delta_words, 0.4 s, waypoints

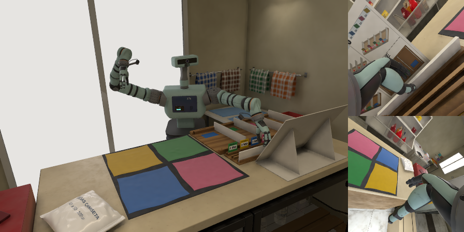R -302 241 1388, 0 100 0, -8 0 -100, 81, tips 13 -10 103, 18 89 104, 3 90 105. L 427 521 1099, 0 100 0, -43 0 90, 24, tips 12 -21 105, 18 -57 106, 4 -57 106. Base. Camera 589, -2 31 95, 100 5 0

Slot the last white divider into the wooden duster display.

R right 0 L right 1 down 22 tipaway 0 open 1t500500500i500499499m500500500 B500500500
